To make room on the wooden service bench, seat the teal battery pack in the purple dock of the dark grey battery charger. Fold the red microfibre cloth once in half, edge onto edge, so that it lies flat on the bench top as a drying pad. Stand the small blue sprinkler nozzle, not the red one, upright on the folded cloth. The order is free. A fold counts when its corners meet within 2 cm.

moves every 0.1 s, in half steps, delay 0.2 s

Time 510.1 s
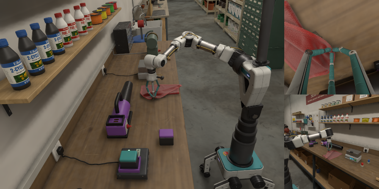C532 R500707571500600500414500448007t500491701i507505701m490506701e575621624

Rt500511496i487492494m511493495
Rt500527488i468481482m531482483
R502496498t500541478i451472467m547473468
Rt500544475i447469461m552470462
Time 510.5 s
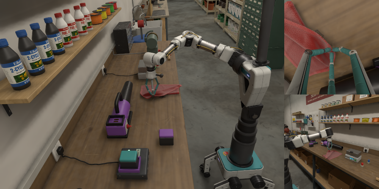C532 R499705572500600500414500448004t500492700i507504700m492505700e575621624

Rm551470463
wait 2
R498490504
R489478513
R475458532500496500500
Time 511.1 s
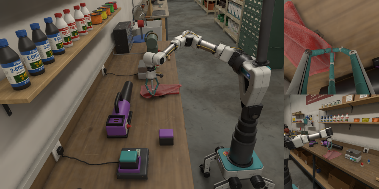C532 R499705572500600500414500448003t500493699i507504700m493505700e575621624

R462440549500492500500e499490492
R453428566500484500500e497486488
R447426580500480500500
R450434592502476500500
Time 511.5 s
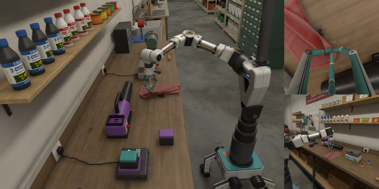C532 R494698578500600500416500445003t500494699i507504700m493505700e575619623

R454448605502474500500
R461468613502472500500
R466490620502472500500e494522502
R471518618502474500500e492528501
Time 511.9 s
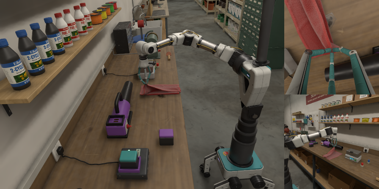C532 R486689594500600500425500434002t500494699i506505700m493505700e574619622

R475542612502474500500t500542477
R478566599502474500500
R485582585500474500500
R491580563500478502500
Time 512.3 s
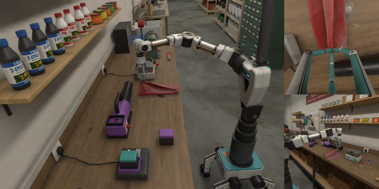C532 R481694612501600500435500424002t500494699i506505700m493505700e573624623

R496566544502482502500
R500542524
hold
hold
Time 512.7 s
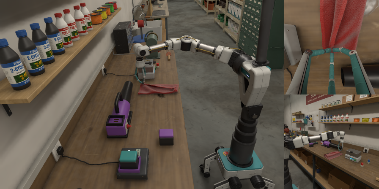C532 R480706621500600500443500418002t500494699i506505700m493505700e573631625

hold
hold
hold
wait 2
R504496496
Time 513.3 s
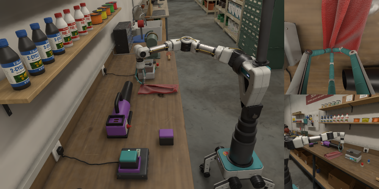C532 R480707622500600501444500417002t500494699i506505700m493505700e573631625

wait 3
R510500501
R516504503t500541478i449469463m550471465
Rt500526487i464478477m535479478
Rt500494498i498497495m502498495
R506498498t500472501i523512500m478512500
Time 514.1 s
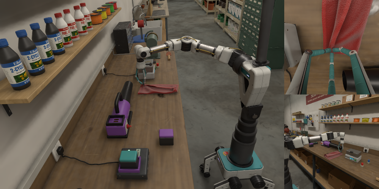C532 R481707622500600500444500417002t500494699i506505700m493505700e574631627

Rt500468501i528516500m474515500
Rt500473502i529517502m474516502
Rt500492500i511506500m490506500
Ri501501500m499501500
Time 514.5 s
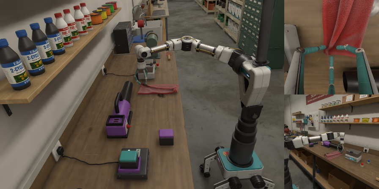C532 R481708622500600501444500417061t500462699i532518699m469518699e574631628

Rt500502500i497498500
hold
Rt500501500
hold
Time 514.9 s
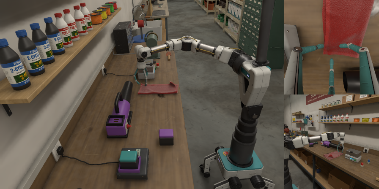C532 R481708622500600501444500417063t500462699i533519699m467519699e574631628

hold
hold
R502480498
R502462498e495486488
R502428498e493472481
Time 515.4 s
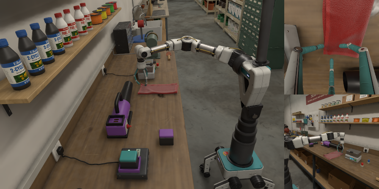C532 R481707623500600501444500417062t500462699i533519699m467519699e574631628

R504400496e496462478
R506378496e492454471
R512366497e496450472
R528372498e509450489
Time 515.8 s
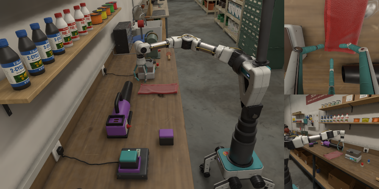C532 R481694623500600500444500417062t500462699i533519699m467519699e575625626

R542384499
R550410502
R546438502
R532466501
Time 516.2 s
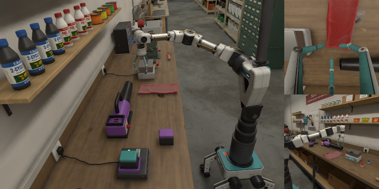C532 R486676623500600501444500417062t500462699i533519699m467519699e578617626

hold
hold
hold
hold
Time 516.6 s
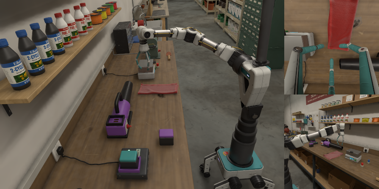C532 R489672623500600501444500417062t500462699i533519699m467519699e581616629

B500499500
B500495501
B499489502
R504498500498500500500 B498480504
B498471506
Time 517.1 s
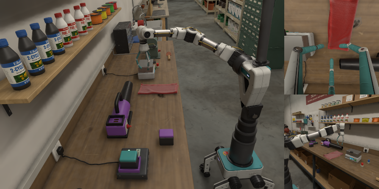C532 R489672624500600501444501417062t500462699i533519699m467519699e581616631

B497463508
B496457510
B496451511
B496445512
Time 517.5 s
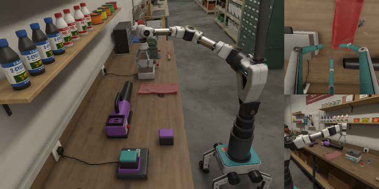C532 R488672635500600500446500416062t500462699i533519699m467519699e580616644

B496441513
B495437514
B495435515
B495433515
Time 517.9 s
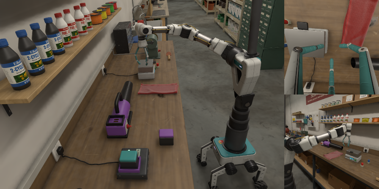C532 R485672656500600500450500414062t500462699i533519699m467519699e577616665

B495432515
B495432515
R503496496 B495434514
B495436514
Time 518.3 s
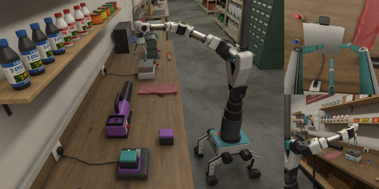C532 R482672674500600500453500412062t500462699i533519699m467519699e572616690

B495440513
B496445512
B496450511
B496456510
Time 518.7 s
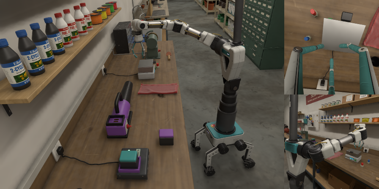C532 R478672693500600499457500410062t500462699i533519699m467519699e567616711

B497463508
B498471506
B498479505
B499487503
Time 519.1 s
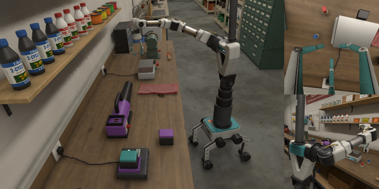C532 R475672704500600500459500409062t500462699i533519699m467519699e564616725

hold
hold
hold
hold
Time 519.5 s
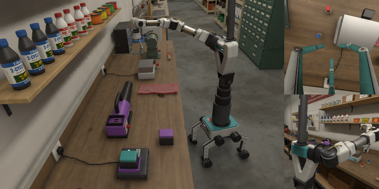C532 R474672706500600500459500409062t500462699i533519699m467519699e563615728

hold
R503500505500500500500
hold
hold
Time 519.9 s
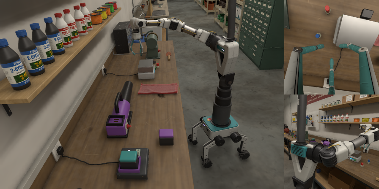C532 R474672706500600500459500409062t500462699i533519699m467519699e563616728

hold
hold
R508500510500496500500
R512502524500490500500
R519506546500480500500
